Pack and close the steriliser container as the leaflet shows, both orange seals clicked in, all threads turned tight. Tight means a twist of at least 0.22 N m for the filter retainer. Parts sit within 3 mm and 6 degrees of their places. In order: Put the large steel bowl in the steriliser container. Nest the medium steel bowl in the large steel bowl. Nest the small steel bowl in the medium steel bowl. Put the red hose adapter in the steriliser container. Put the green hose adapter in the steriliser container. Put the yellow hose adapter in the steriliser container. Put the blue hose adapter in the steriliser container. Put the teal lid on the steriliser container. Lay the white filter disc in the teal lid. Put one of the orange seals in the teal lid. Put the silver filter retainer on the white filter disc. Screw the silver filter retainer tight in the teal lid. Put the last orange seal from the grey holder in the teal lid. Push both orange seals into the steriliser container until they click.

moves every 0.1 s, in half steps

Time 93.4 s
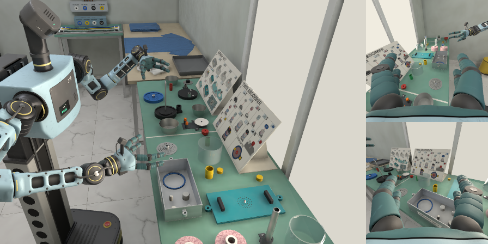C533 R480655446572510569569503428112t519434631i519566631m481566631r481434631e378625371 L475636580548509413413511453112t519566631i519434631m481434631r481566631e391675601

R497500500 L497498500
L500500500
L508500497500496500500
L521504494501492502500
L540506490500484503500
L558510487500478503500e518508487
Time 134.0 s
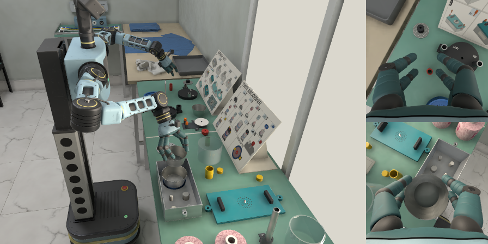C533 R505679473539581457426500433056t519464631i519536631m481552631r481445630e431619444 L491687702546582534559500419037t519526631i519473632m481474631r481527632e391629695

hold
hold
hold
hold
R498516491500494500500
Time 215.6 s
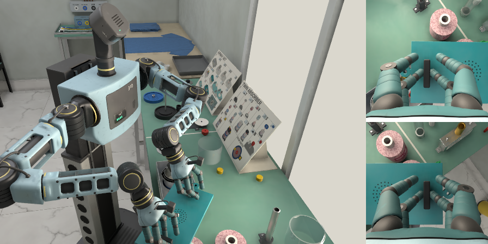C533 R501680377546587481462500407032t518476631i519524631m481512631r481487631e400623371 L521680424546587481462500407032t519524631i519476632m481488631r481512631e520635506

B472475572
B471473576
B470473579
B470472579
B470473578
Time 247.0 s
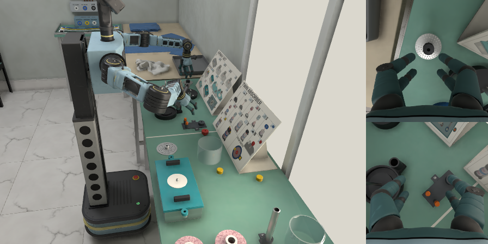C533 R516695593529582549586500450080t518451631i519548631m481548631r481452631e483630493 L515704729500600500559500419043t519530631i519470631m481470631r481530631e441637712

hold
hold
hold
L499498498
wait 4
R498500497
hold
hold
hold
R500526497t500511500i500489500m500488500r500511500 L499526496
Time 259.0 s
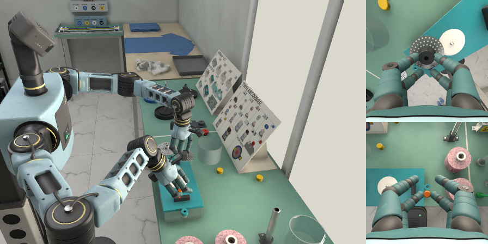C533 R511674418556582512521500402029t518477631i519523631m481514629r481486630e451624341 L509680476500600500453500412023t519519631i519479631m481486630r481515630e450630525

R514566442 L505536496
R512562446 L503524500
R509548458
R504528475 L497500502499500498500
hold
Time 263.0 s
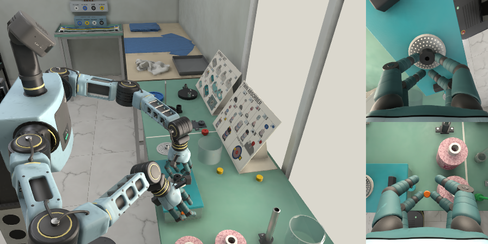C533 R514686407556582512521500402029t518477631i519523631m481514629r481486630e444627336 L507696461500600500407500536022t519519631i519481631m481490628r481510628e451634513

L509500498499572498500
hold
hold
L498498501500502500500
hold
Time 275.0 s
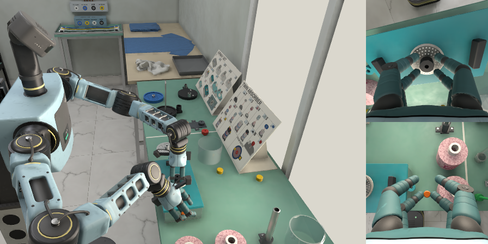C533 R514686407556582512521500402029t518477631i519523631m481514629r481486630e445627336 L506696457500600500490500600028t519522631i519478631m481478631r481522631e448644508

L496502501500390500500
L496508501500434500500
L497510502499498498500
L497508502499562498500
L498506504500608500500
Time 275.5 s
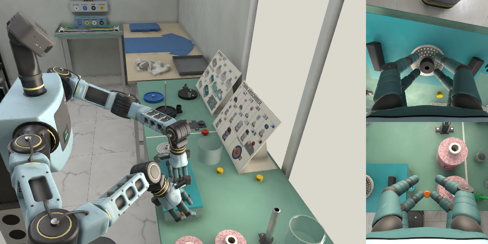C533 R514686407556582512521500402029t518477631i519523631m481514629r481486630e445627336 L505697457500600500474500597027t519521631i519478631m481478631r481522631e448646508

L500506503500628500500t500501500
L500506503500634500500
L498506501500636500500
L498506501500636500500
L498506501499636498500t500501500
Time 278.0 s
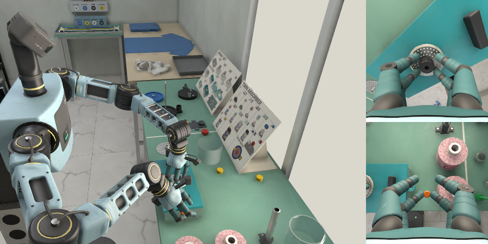C533 R514686407556582512521500402029t518477631i519523631m481514629r481486630e445627336 L505697457500600500446500416028t519522631i519478630m481478631r481521631e451637510

L497504502500636500500
L497504502499636498500i500500501m500500501
L497504502499636498500r500502501
L497504502500636500500
L498504501500636500500
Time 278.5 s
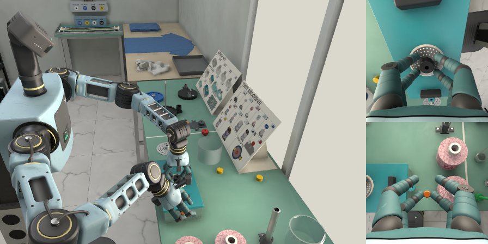C533 R514686407556582512521500402029t518477631i519523631m481514629r481486630e445627336 L505697457500600500400500502027t519522631i519478631m481478631r481522631e451635511

L498504501500628500500
L498498501500590500500
L497494502500542500500i500499500
L497494502500476500500r500501500
L497494502500426500500r500500499
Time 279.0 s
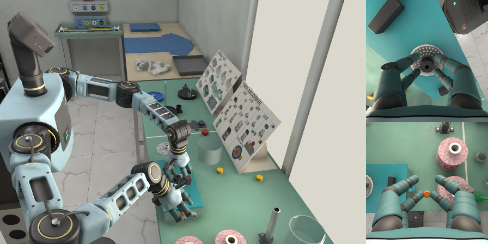C533 R514687407556582512521500402029t518477631i519523631m481514629r481486630e445627336 L506697457500600500407500538028t519522631i519478631m481478632r481523632e451634511

L497496502500396500500m500500499r500499499
L497498502499386498500e497512500
L497500502499384498500
L497500502500382500500
L498500501500382500500
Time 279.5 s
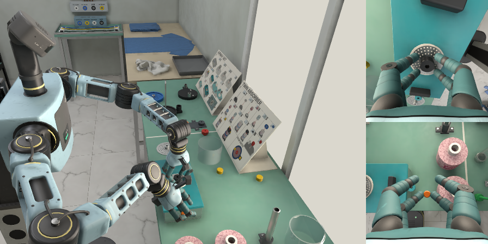C533 R514686407556582512521500402029t518477631i519523631m481514629r481486630e445627336 L506696457500600500408500462028t519522631i519478631m481478631r481522631e451636511

L497500500500382500500
L497498500500384500500
L497498502500384500500
L497498502499382498500
L497500502499388498500
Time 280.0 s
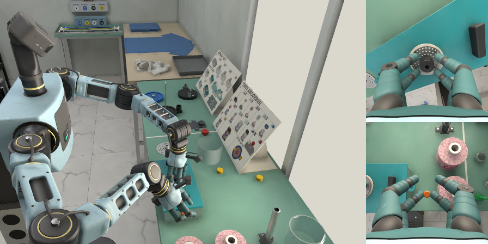C533 R514686407556582512521500402029t518477631i519523631m481514629r481486630e445627336 L506696457500600500473500404028t519522631i519478631m481478631r481522631e451637510

L497506502500422500500
L497512502
L497516502
L496518501500506500500
L496520501500546500500t500501500
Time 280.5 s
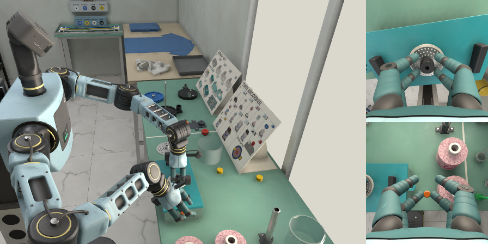C533 R514686407556582512521500402029t518477631i519523631m481514629r481486630e445627336 L506697457501600500504500400027t519521631i519478631m481478630r481522630e450637510

L496520501500590500500m500500501r500500501
L497518502500622500500
L497518502501634502500t500497499i500506499m500506499r500495499
L497518502500636500500t500491497i500516495m500514495r500486495
L500518503500636500500t500485495i500524491m500521492r500477492
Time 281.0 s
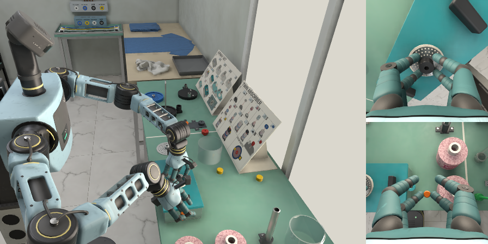C533 R514686407556582512521500402029t518477631i519523631m481514629r481486630e445627336 L505698457501600500425501434017t519515628i519483629m481487628r481517628e451636510

L500516503498638501500t500490497i500519493m500514494r500481494
L498512504501630502500t500499501i500506499m500504500r500495500
L497510502500592500500t500502503i500499502m500499502r500501502
L498510501500548500500t500509504i500494503m500492504r500505503
L498510501500518500500t500510503i500493503m500491503r500506503
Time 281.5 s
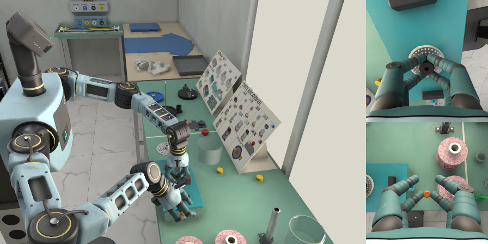C533 R514686407556582512521500402029t518477631i519523631m481514629r481486630e445627336 L505698457500600499400500498001t519508627i519491627m481493627r481509627e451635510

L498512501t500511503i500492503m500490503r500507503
Lt500505503i500497503m500494503r500503503
L497510502t500506503i500494503m500493503r500506503
L497498502t500503503i500496503m500495503r500504503e498508501
L497488502
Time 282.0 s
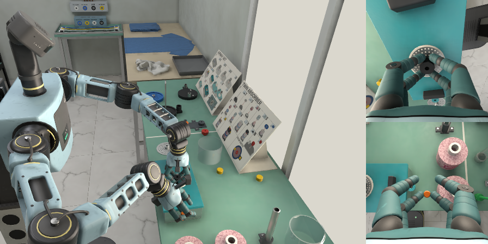C533 R514687407556582512521500402029t518477631i519523631m481514629r481486630e445627336 L506698457500600500400500500007t519512629i519489629m481488629r481512629e451635510

L497486502t500508502i500491502m500491502r500509502
Lt500508501
Lt500507501i500492501m500493501r500508501
hold
L498506501m500497501r500503501
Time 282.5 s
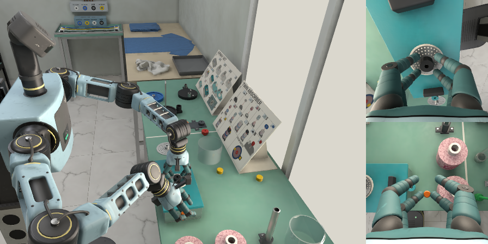C533 R514686407556582512521500402029t518477631i519523631m481514629r481486630e444627336 L505696457500600500400500500026t519521631i519479631m481479631r481521631e451635511

L498514501
L498520501
L497520502500504500500
L497522502500528500500
L498522501500554500500
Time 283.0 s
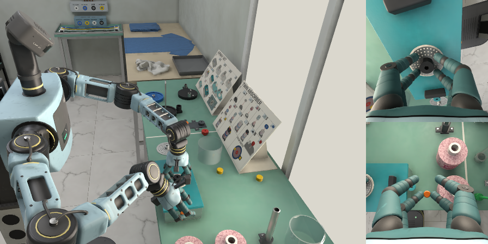C533 R514686407556582512521500402029t518477631i519523631m481514629r481486630e445627336 L505697457500600500400500509027t519520631i519477631m481479631r481522631e451635510

L500522503500572500500t499502500
L501522504500574500500t499503501
L499520506500554500500t499504501i500501501m500497501
L499520506500530500500i500502501r500498501
Lm500496501r500497501
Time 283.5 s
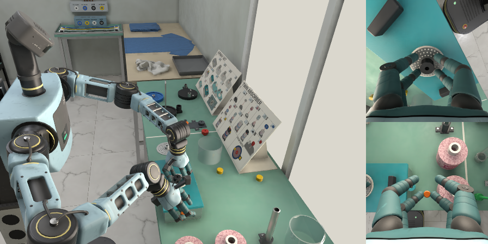C533 R514686407556582512521500402029t518477631i519523631m481514629r481486630e445627336 L505697456501600500411501545028t518521631i519476631m481480631r481524631e451635510

Lt500504501
Li500503500m500496501r500496501
Lt500509501i500498500m500491500r500501501
L499510506t500510501m500490500r500502501
L499498506t500510501i500497500m500490500
L499484506t500508501r500503501
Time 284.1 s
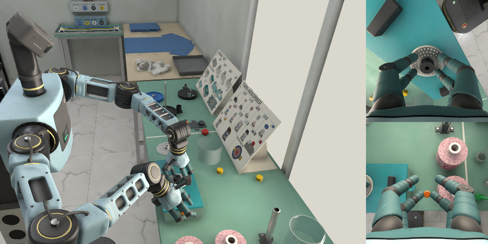C533 R514687407556582512521500402029t518477631i519523631m481514629r481486630e445627336 L506697457500600500411500546039t518530631i519474631m481470631r481525631e451635510

L498472504499496498500t500506500m500499500r500503500
L496472501499458498500t500499500m500503500
R494494505 L494484499500414500500t500495499m500504500
R492488516 L496494501500382500500
R491480534 L498500501500370500500m500502500
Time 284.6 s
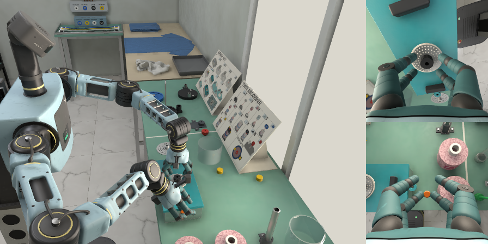C533 R514685409556582512521500402029t518477631i519523631m481514629r481486630e445627337 L505693457500600500400500497039t518528631i519473631m481472631r481527631e451633511

R486478558 L498500504500368500500
R483484570 L497500502498368501500
R485504556 L497498502499368498500
R489522533 L497494502499374498500
R494524512 L500474510499406496500e498498514
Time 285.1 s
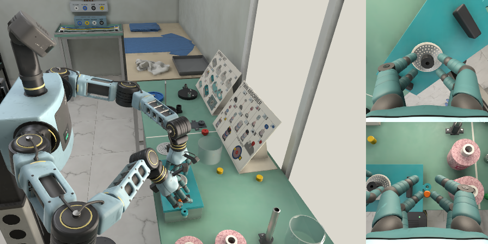C533 R512685419556582512521500402029t518477631i519523631m481514629r481486630e453628342 L506693457500600500448500415038t518528631i519473631m481473631r481527631e451634511

R495514504500500500500 L502454523498442491500e500492530
L517452560499466486500
R497500502 L529466596501474482500
L538484621501474482500
L540494627501474482500
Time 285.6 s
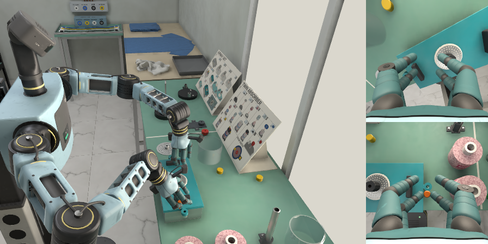C533 R511687420556582512521500402029t518477631i519523631m481514629r481486630e453629343 L512686474512599501474504404038t518528631i519473631m481473631r481527631e450632524

L540498627500476483500
L540500627501476482500
L537502630501476482500
L532504631501474482500
L526506632501474482500
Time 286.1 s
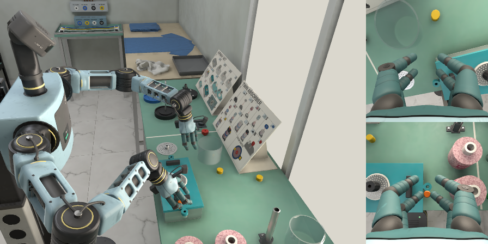C533 R511687420556582512521500402029t518477631i519523631m481514629r481486630e453629343 L521686502525597505493506400038t518528631i519473631m481473631r481527631e444632541

L520508634501474482500
L512510633501474482500
L508512634501474482500
L500514634501474482500
L495514634501474482500
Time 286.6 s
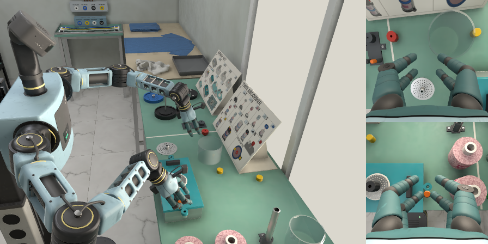C533 R511687420556582512521500402029t518477631i519523631m481514629r481486630e453629343 L524689532536592511514506401038t518528631i519473631m481473631r481527631e434633555

L489518633501474482500
L485520634501474482500
L484520632501474482500
L481520632501474482500
L482518630501474482500
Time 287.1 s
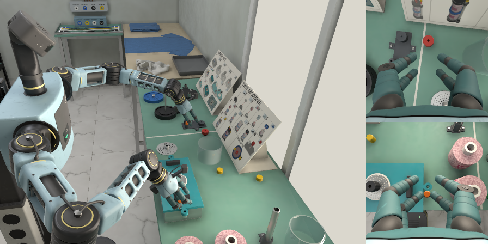C533 R511687420556582512521500402029t518477631i519523631m481514629r481486630e453629343 L521693562546587520534503406038t518528631i519473631m481473631r481527631e422635565

L482520626501476482500
L484516609501480484500
L485512584502484489500
L491506549502490493500
L494502522
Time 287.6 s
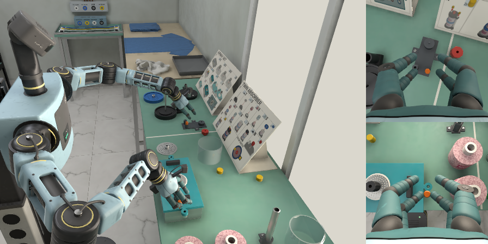C533 R511687420556582512521500402029t518477631i519523631m481514629r481486630e453629343 L519696582551582526546500411038t518528631i519473631m481473631r481527631e416637569

hold
hold
hold
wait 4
R499498496 L499498496
hold
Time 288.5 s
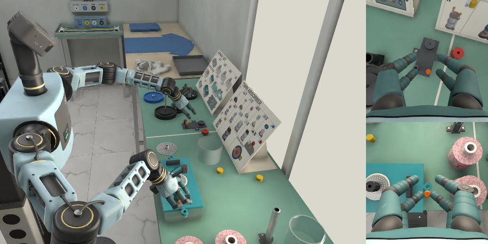C533 R511686420556582512521500402029t518477631i519523631m481514629r481486630e453629343 L519696582551582527546500411038t518528631i519473631m481473631r481527631e415637569

hold
L499498498
R497500500
hold
L499502498t500496500i500504500m500504500r500496500
L499524496t500498500i500505499m500505499r500495499
L497546492t500497500i500503500m500504500r500496500
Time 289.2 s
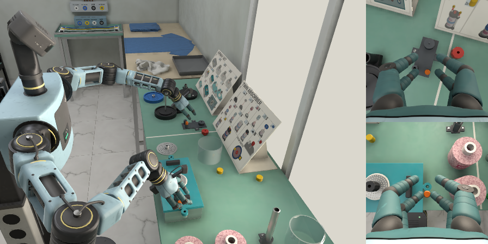C533 R511687419556582512521500402029t518477631i519523631m481514629r481486630e453629343 L519698581551582527546500411033t518525631i519476631m481476631r481524631e416637568

L496556495t500498500i500504499m500504499r500495499
L498552497i500500501m500501500r500499500
L498534497t500498499i500504499m500504499r500496499
L496516498t500500501i500499501m500499501r500501501
Lt500500501
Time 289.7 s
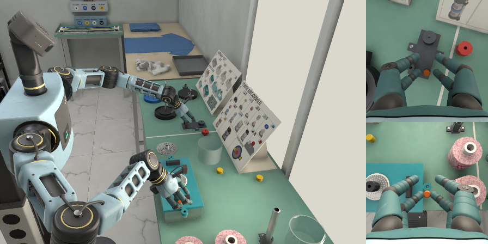C533 R511687419556582512521500402029t518477631i519523631m481514629r481486630e453629343 L519707581551582527547500411029t518523631i519478631m481478631r481522631e417641567

hold
Li500499500m500499500r500501500
Lm500502501r500498501
Lm500505499r500495499
hold
Lm500505499r500495499
Lm500504499r500496499
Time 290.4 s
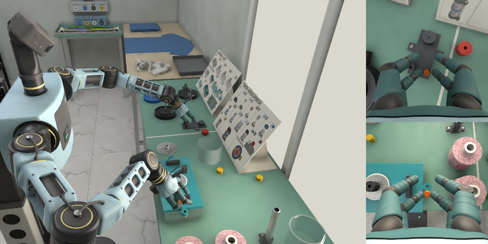C533 R511687419556582512521500402029t518477631i519523631m481514629r481486630e453629343 L519707581551582527546500411030t518523631i519477631m481482631r481517631e417641567

Lm500504499r500496499
Lm500504499r500496499
Lm500504499r500496499
Lm500504499r500496499
Lm500504499r500496499
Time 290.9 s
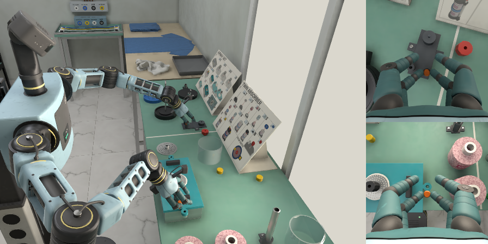C533 R511687419556582512521500402029t518477631i519523631m481514629r481486630e453629343 L519707581551582527547500411030t518523631i519477631m481486630r481514630e417641567

hold
hold
L497480500
L499460498
L497442492
L494438485500502500500
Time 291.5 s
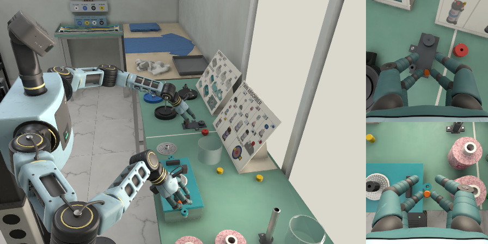C533 R511687419556582512521500402029t518477631i519523631m481514629r481486630e453629343 L519702581551582527546500411030t518523631i519477631m481486630r481514630e416639568

L487446462500506500500
L483460443500512500500
L481476437498512501500
L485486446498512501500
L489492466
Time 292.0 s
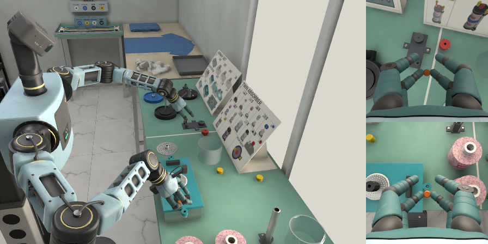C533 R511687419556582512521500402029t518477631i519523631m481514629r481486630e453629343 L516693570552582523540500408030t518523631i519477631m481486630r481514630e412636570

hold
hold
hold
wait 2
L491494474500504500500
L485488446500510500500
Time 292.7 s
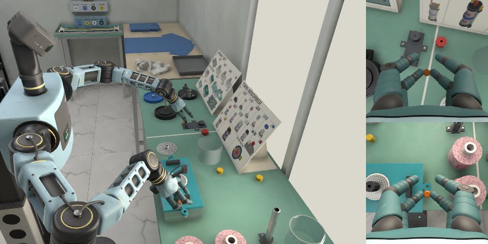C533 R511687419556582512521500402029t518477631i519523631m481514629r481486630e453629343 L515693567553582522538500408030t518523631i519477631m481486630r481514630e412636571

L475482414500516500500
L470478393500520500500
L466476381499524498500
L465474376500524500500
L465474376500524500500
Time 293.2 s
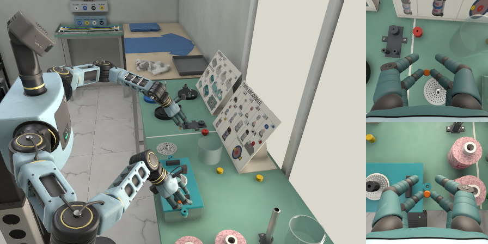C533 R511687419556582512521500402029t518477631i519523631m481514629r481486630e453629343 L509688545556582514524500403030t518523631i519477631m481486630r481514630e410635571

L465474376500524500500e521494492
L465474376498524501500
L465474376498526501500
L465474376498526501500
L465476376498526501500
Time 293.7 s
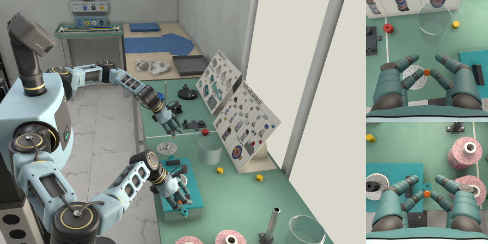C533 R511687419556582512521500402029t518477631i519523631m481514629r481486630e453629343 L502683517557582503506500400030t518523631i519477631m481486630r481514630e416635569

L466484378500526500500
L468496387500526500500
L475520416500522500500
L486538451498518501500
L493534480497512500500
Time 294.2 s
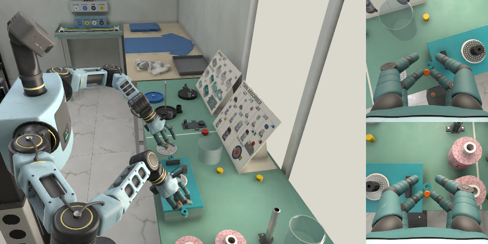C533 R512687419556582512521500402029t518477631i519523631m481514629r481486630e453629343 L496684495557582494488500401030t518523631i519477631m481486630r481514630e423638563

L496518495
hold
L497500502500500500500
hold
L498498501
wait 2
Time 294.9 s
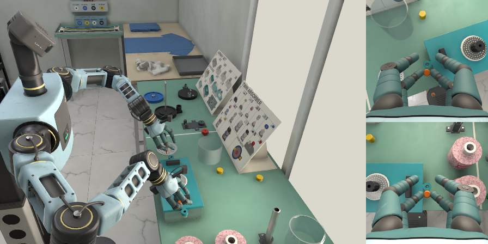C533 R511687419556582512521500402029t518477631i519523631m481514629r481486630e453629343 L496686495557582491486500401030t518523631i519477631m481486630r481514630e423639563

hold
hold
L498500501
hold
L497500502
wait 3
R514500502 L518500494
R528502504e515498514 L533504491
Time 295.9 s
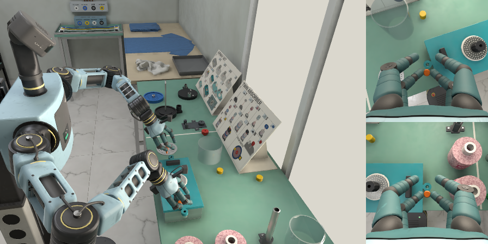C533 R512687419556582512521500402029t518477631i519523631m481514629r481486630e453629343 L497687495557582491486500401030t518523631i519477631m481486630r481514630e423639563

R530512503e516498515 L533514491
R518520501 L518524494
R506524501 L503530498
R498526501 L497528500
R497528500 L496526501
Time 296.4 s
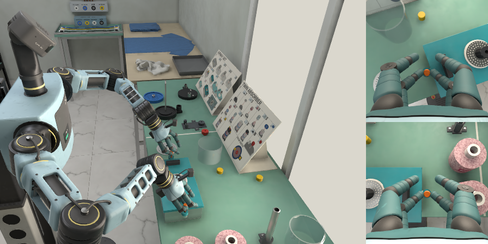C533 R516690420556582512521500402029t518477631i519523631m481514629r481486630e455630345 L501691493557582491486500401030t518523631i519477631m481486630r481514630e426641560

R497528500 L498526501
L498518501
R497508500
hold
R497500500
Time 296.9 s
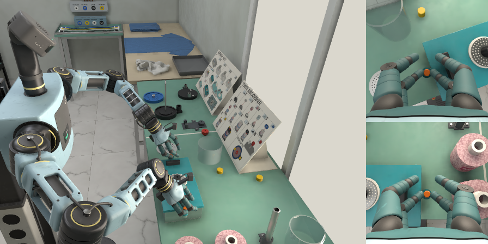C533 R516695420556582512521500402029t518477631i519523631m481514629r481486630e455631345 L501695494557582491486500401030t518523631i519477631m481486630r481514630e425643560

hold
Lm500498500r500502500
hold
hold
Lm500498500r500502500
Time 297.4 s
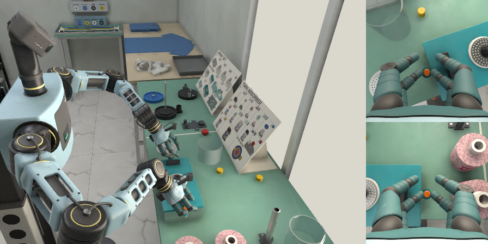C533 R516695420556582512521500402029t518477631i519523631m481514629r481486630e455631345 L501695494557582491486500401030t518523631i519477631m481483630r481516630e425643560

Lm500497500r500503500
Lm500496501r500504501
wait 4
Rm500501500r500499500
hold
hold
Rm500501500r500499500
